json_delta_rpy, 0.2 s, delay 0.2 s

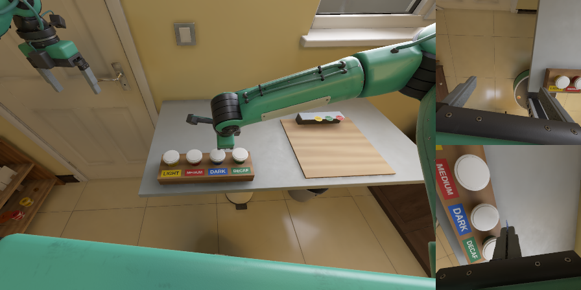R 530 28 146, 43 6 -90, 89 13 43, 1. L 544 466 309, 0 0 -100, 0 -100 0, 110. Base. Camera 133 10 581, 65 6 -76, 9 -100 0

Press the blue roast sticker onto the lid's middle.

{"right": {"position": {"x": -1.7, "y": 3.3, "z": -0.8}, "grip": 0.18}}
